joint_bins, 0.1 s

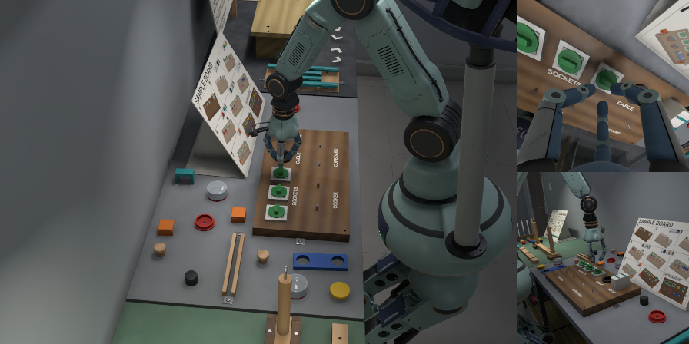R joints 24 22 125 8 25 60, 338 -159 859, 1 0 -100, -1 -100 0, 26, tips 0 -21 146, 18 10 146, -18 10 146. Torso joints 258. Base. Camera 263 1241 1982, 8 -76 -64, -99 -10 0

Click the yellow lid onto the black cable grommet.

127 127 127 125 131 130 48 128 128 128 128 128 128 128 128 128 128 128 128 128
